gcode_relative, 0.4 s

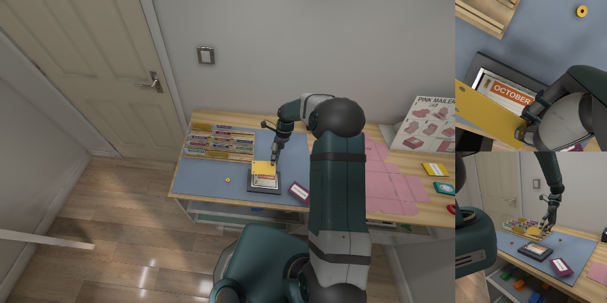R 454 194 150, -86 -14 -50, 51 -8 -86, 0, tips 16 40 124, 21 51 125, 5 52 125. Base. Head 26 57. Camera 3 204 875, 48 24 -84, 44 -90 0

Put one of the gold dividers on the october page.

G91 G1 X-7.8 Y-21.6 Z-21.3 A-5.4 B12.9 C-2.6 S0.0
